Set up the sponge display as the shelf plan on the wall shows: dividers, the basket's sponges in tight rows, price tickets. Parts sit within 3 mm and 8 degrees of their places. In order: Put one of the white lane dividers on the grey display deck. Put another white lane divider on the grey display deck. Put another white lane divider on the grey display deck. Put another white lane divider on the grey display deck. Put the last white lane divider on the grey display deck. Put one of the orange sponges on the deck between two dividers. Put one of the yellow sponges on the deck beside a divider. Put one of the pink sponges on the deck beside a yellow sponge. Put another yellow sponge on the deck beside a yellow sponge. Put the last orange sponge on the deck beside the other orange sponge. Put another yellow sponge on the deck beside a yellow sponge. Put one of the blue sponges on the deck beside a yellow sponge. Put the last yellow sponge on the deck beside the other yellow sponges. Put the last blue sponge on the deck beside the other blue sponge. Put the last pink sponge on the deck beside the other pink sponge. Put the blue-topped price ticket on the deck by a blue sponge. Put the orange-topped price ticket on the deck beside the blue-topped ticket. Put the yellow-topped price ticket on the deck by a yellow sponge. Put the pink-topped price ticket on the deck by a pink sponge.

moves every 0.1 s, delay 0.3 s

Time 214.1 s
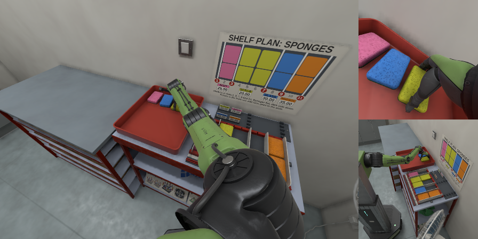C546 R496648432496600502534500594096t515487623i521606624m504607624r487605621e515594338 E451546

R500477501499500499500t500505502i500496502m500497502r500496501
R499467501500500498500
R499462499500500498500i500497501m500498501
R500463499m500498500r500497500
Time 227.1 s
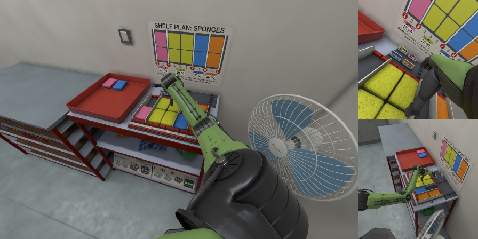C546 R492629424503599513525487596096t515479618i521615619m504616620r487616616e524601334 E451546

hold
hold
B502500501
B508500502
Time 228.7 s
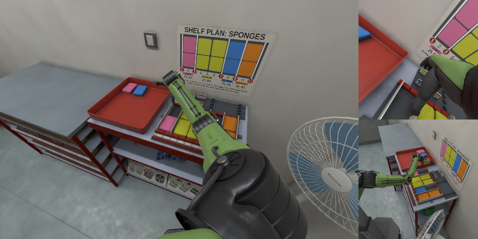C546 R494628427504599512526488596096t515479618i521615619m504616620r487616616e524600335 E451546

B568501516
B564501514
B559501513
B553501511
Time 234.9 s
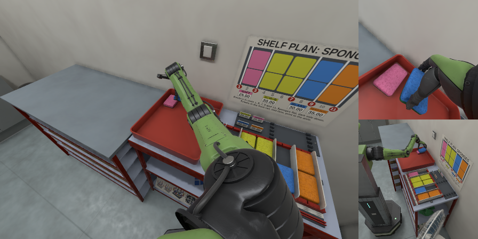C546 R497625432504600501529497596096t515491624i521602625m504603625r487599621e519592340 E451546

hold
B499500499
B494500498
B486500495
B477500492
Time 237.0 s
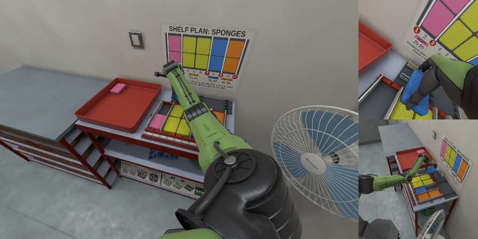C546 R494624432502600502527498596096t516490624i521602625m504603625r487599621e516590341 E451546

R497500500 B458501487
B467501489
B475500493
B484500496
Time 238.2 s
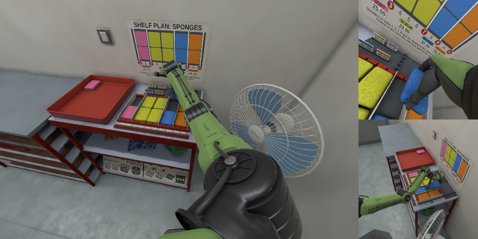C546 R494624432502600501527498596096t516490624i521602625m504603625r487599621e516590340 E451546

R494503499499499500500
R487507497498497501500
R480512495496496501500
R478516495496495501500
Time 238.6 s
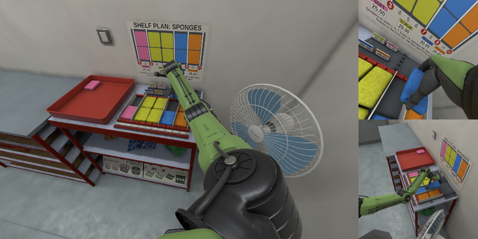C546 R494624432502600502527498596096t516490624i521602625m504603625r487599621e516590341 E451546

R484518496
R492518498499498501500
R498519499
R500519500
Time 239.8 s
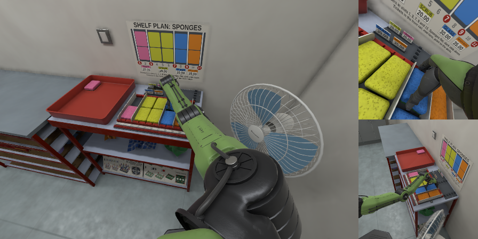C546 R485644430499600496520504598096t516490624i521602625m504603625r487599621e509592339 E451546

R500500500t500492496i500510495m500510497r500514497
Rt500493496m500511497r500511497
Rt500495496i500507496m500511496r500506498
Rt500499499i500505497m500503499
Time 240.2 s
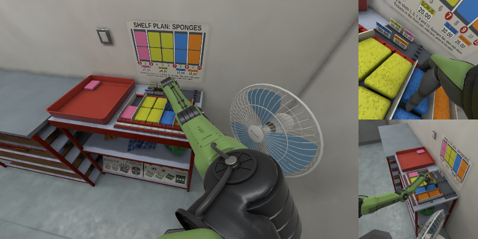C546 R485646430499600496520504598096t515487623i521605625m504604624r487603621e509592339 E451546

Ri500504497
Ri500504497
Rt500500499m500499500
Ri501504497
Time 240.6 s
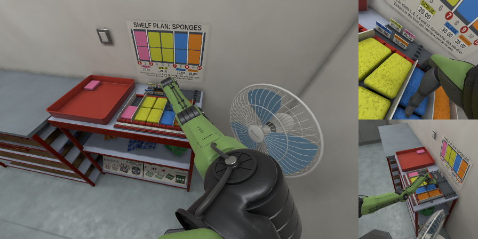C546 R485646430499600496520504598096t515479618i521609623m504615621r487614618e509592338 E451546

Ri501504497
R500499500t500498499i501508495m500502499r500502499
R500495500i500509495
R499490499
R498481495500500499500
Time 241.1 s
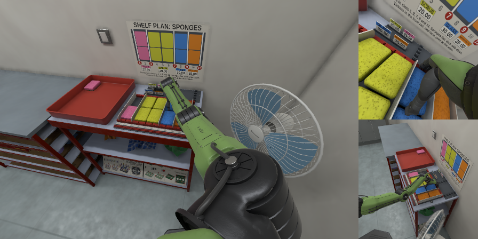C546 R485646430499600496520504598096t515481619i521609623m504614621r487614617e509592339 E451546

R498475491500500498500i500504497
R498474489500500498500
R498478489499500498500
R498487493
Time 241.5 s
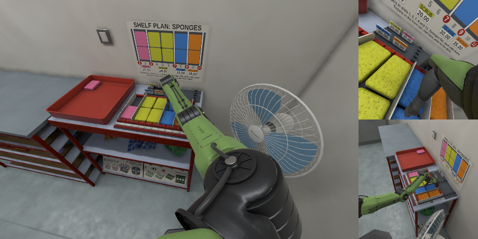C546 R485642429500600496520504598096t515479618i521614621m504616620r487616617e510593338 E451546

R499494497
hold
R500499499500500500500
hold
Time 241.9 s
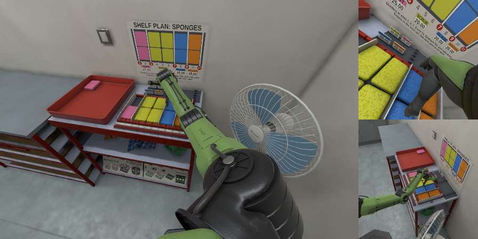C546 R484633425503600496520503598096t515479618i521614621m504616620r487616617e512595338 E451546

hold
hold
R498498494500501500500
R496498487499503501500
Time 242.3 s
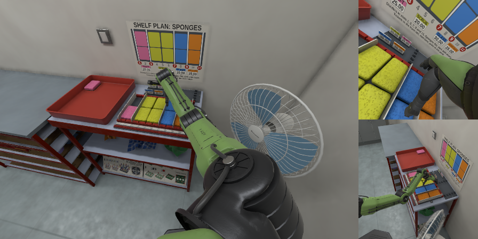C546 R484633425503600496520504598096t515479618i521614621m504616620r487616617e512595337 E451546

R494504478497504500500
R493511474496504500500
R495518477496503500500
R497521484497502500500
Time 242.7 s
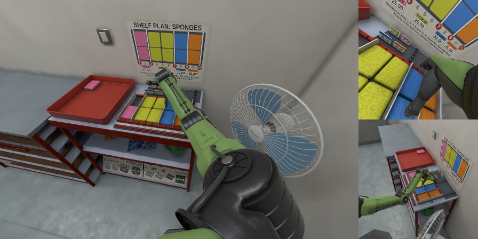C546 R483632422502600495522504597096t515479618i521614621m504616620r487616617e513597336 E451546

R499520492498501500500
R500517497
R500512499
R499507500
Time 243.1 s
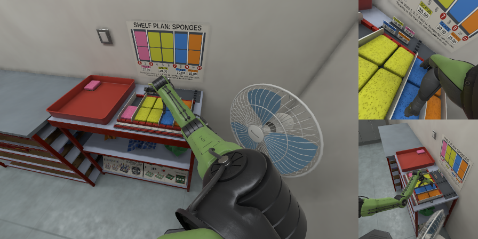C546 R481640413502599490527509596096t515479618i521614621m504616620r487616617e514603333 E451546

R500503502
R501501504i501504497
R501498503i501505496
R500493502i501505495
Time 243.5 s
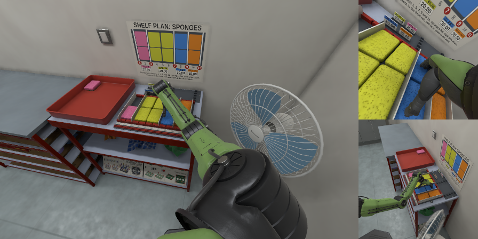C546 R481644412502599490527509596096t515479618i520614621m504616620r487616617e514605332 E451546

R499486501i501506494
R499479500i500500498
R499479499i500498501
R500483500
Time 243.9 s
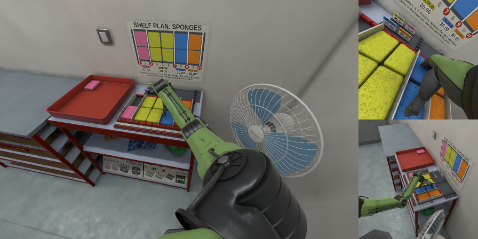C546 R482642413502599490527509596096t515479618i521617619m504616620r487616617e514604332 E451546

R500490500i500498502
R500495500499501500500
hold
R500499500500500500500
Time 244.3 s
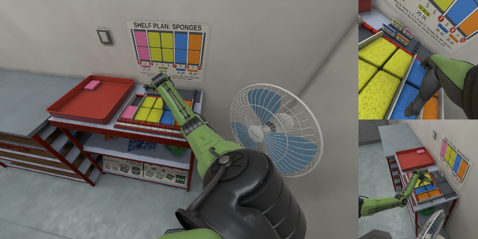C546 R482635413503599490527509596096t515478618i521616618m504616620r487616617e513602334 E451546

hold
hold
hold
R501498501502499500500
R501496502505498500500
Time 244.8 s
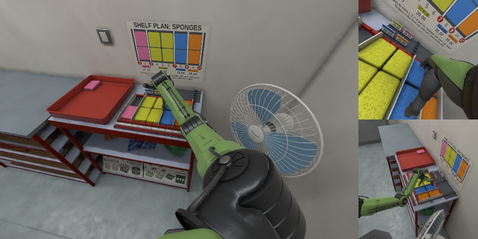C546 R481634413502599489528510596096t515478618i521615619m504616620r487616617e513601334 E451546

R503495504510496501500
R504496505513494501500
R504503503513493501500
R504511501512493501500
R503518498509494501500
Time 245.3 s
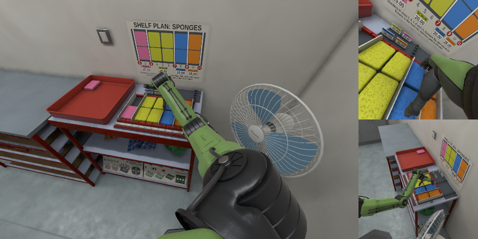C546 R482633415502600497525502597096t515478618i521615619m504616620r487616617e516603333 E451546

R502521497506495501500
R501520498503497501500
R500516499501498501500
R499511500
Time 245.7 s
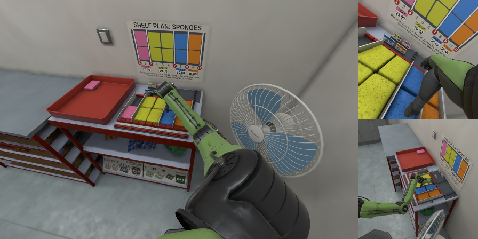C546 R484636416501599514515486598096t515478618i521615619m504616620r487616617e525609328 E451546

R499507500
R500503502
R500501503
R500497503
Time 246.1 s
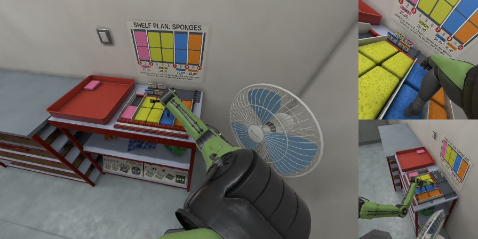C546 R484643416499599517512484598096t515478618i521615619m504616620r487616617e528612326 E451546

R500493501
R502485501501501500500
R502479500501502499500
R501479500
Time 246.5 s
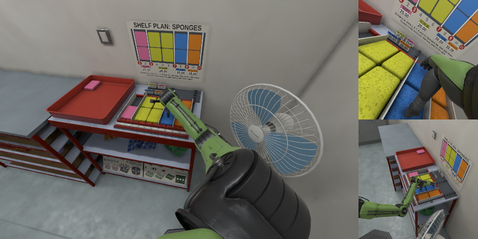C546 R484643417499599516512484598096t515478617i521615619m504616620r487616617e527611326 E451546

R500484499500501499500
R500490500
R500494500
hold
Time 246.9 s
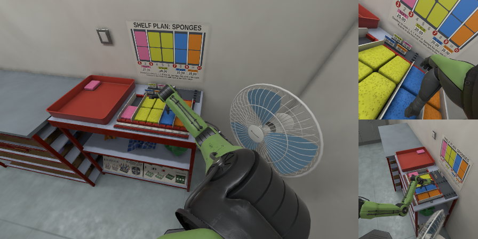C546 R484636417500599517514483598096t515478618i521615619m504616620r487616617e527610328 E451546

hold
hold
R507493507499503499500
R516488515498506499500
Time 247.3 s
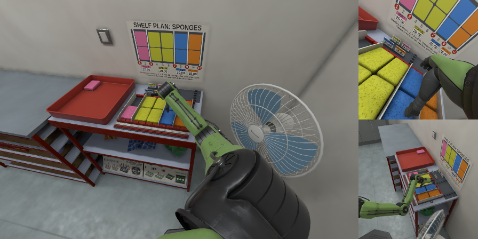C546 R484633417501599517514483598096t515478618i521615619m504616620r487616617e527609328 E451546

R526489522497510499500
R533494524496512499500
R534495522496511499500
R528496516497509499500
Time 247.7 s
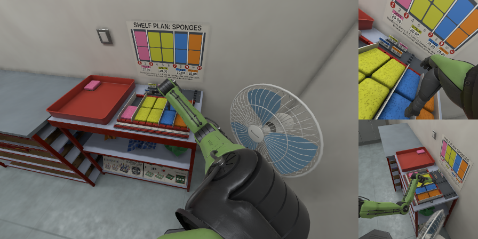C546 R488631420502599516518484597096t515478618i521615619m504616620r487616617e526606331 E451546

R516497508498505500500
R506499502
hold
hold
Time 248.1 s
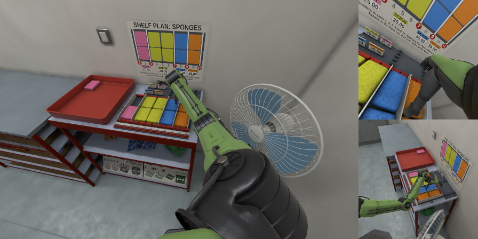C546 R499629427505599510531489594096t515478618i521615619m504616620r487616617e525598336 E451546

hold
B504500502
B511500505
B520500508
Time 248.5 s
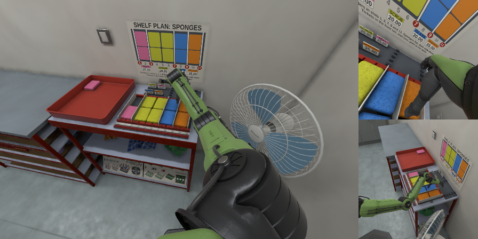C546 R502629429505600509534490593096t515478618i521615619m504616620r487616617e525598337 E451546

B528500512
R498501501 B536500515
B544501518
B550501521
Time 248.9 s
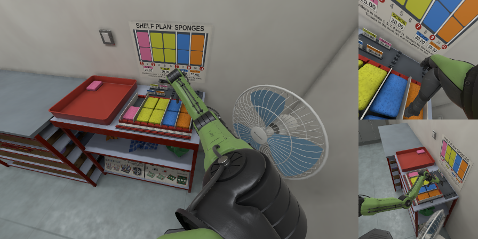C546 R501628429505599509534490593096t515478618i521615619m504616620r487616617e523598338 E451546

R498500500 B556501523
B561501524
R499500500 B566502527
B569502529
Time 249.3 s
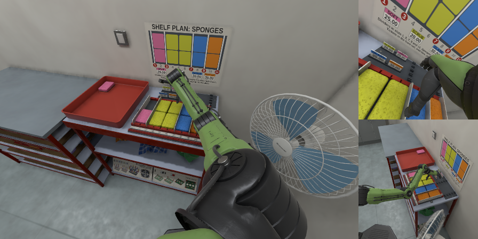C546 R501628429505599509534490593096t515478618i521615619m504616620r487616617e522598339 E451546

B572502529
B573502528
B573502529
B573502529
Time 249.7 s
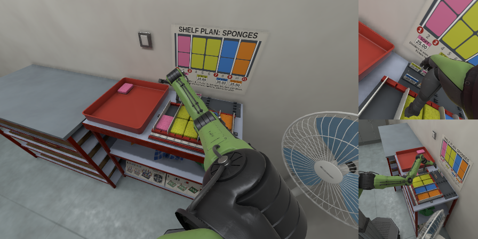C546 R501629429505600509534490593096t515478618i521615619m504616620r487616617e525598337 E451546

B572502529
B570502528
B566502526
B561502524
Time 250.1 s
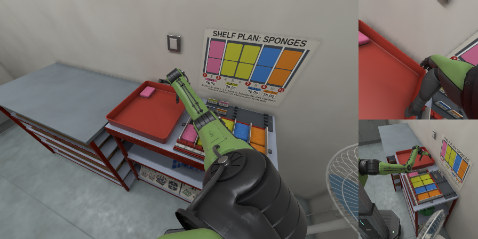C546 R502629429505600508534490593096t515478618i521615619m504616620r487616617e525598337 E451546

B556501522
B550501520
B544501518
R501499499 B537501515
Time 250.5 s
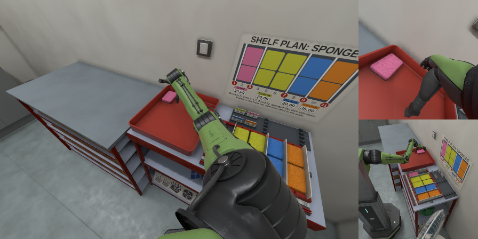C546 R502629429505600508534490593096t515478618i521615619m504616620r487616617e526598336 E451546

B529501511
B520501507
B512500504
hold
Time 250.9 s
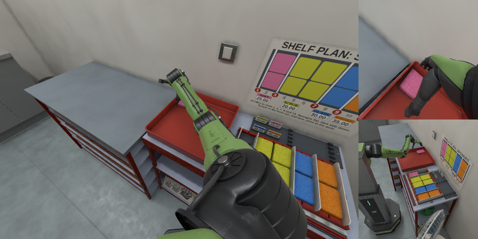C546 R502629429505600508534490593096t515478618i521615619m504616620r487616617e526598336 E451546

hold
hold
hold
hold
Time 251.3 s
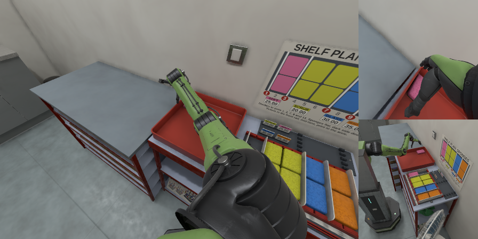C546 R502629429505599508534490593096t515478618i521615619m504616620r487616617e526598336 E451546

hold
R500500500
hold
hold
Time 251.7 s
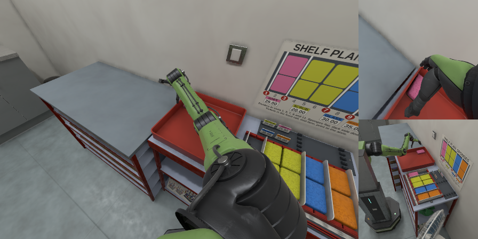C546 R502629429505599509534490593096t515478618i521615619m504616620r487616617e525598337 E451546

R509499501498504500500t500501500i500498501m500499500r500498501
R519498501496508500500t500504502i500496502m500498501
R529500501494511499500t500502501i500498501
R533504500493512499500t500503501i500497501
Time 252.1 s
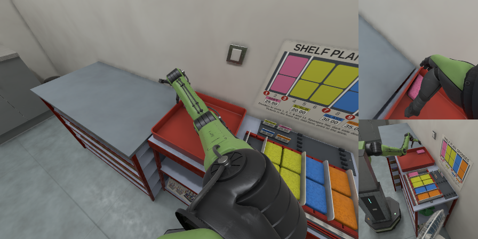C546 R502629429505599509534490593096t515478618i521615619m504616620r487616617e525598337 E451546

R526508500495509499500t500499500i500501500
R517511500497506500500t500501500i500499500m500499500
R508508500t500499500i500501499m501500500
R504503500m501500500
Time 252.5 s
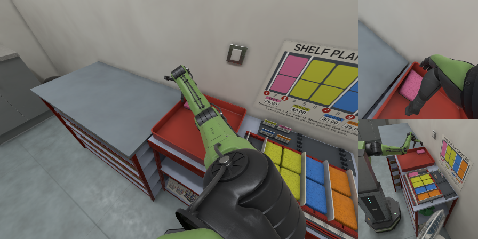C546 R512629429506600500547497588096t515481619i521612620m504614621r487614617e526593339 E451546

R501501499500500500500m500501500
R501501499i500501500
hold
R500500500500500500500
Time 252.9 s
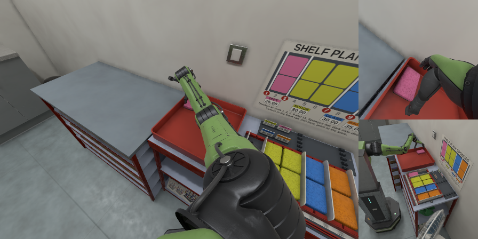C546 R517632429506600497552499586096t515481619i521612620m504613621r487614617e527592339 E451546

hold
hold
R495505498498502502500
R490512496496504504500
R486517494495505505500
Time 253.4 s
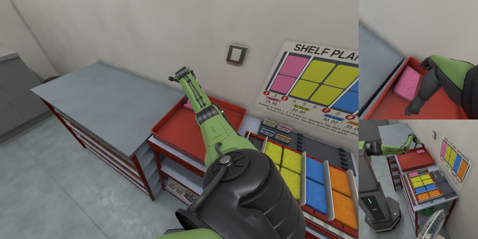C546 R517633429506600497552499585096t515481619i521613620m504614621r487614617e527592339 E451546

R487519494495505505500
R492518496
R497515498
R500511499
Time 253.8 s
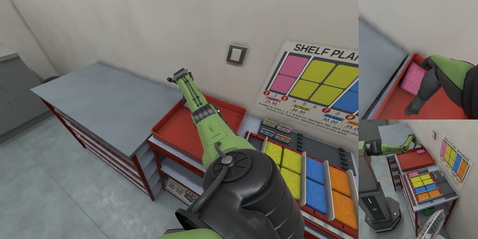C546 R513638427500600491556507582096t515481619i521613620m504614621r487614617e523592340 E451546

R500508500
R498504499
R497501497
R497501496m500499500
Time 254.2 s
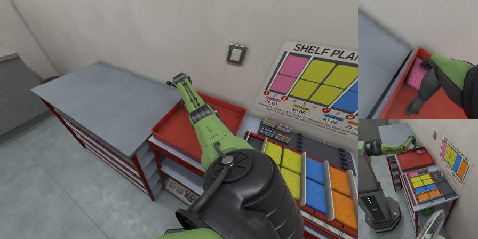C546 R511644426498599489558510581096t515481619i521613620m504614621r487614617e521592340 E451546

R497500496
R498497497
R500494500m500498501
R505490504501499499500
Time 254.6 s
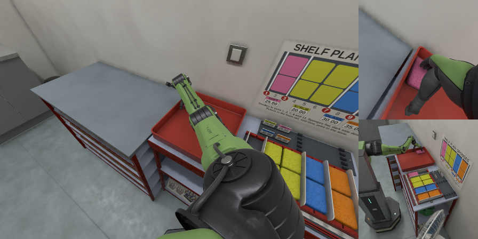C546 R511644425499599490558509581096t515481619i521614620m504615621r487614617e521593339 E451546

R511486508502498498500m501500500
R516484512503496497500m500501500
R518484514504495497500
R516487511504496497500
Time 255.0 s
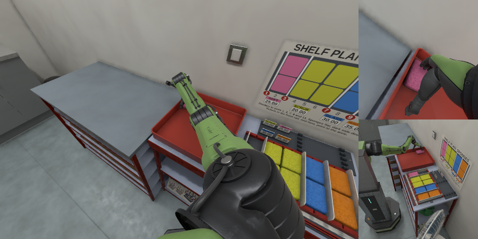C546 R511642425500599490557508581096t515481619i521614620m504613622r487614617e522593339 E451546

R511491507503498498500
R506495504502499499500
R503498502
hold
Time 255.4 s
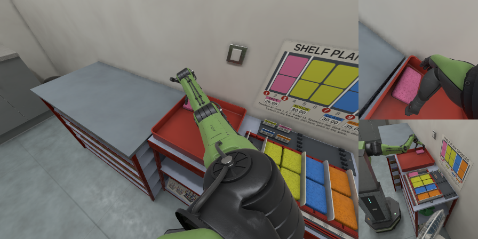C546 R519636431505600495552501585096t515481619i521613620m504614622r487614617e525591340 E451546

hold
R500499500
hold
hold
hold
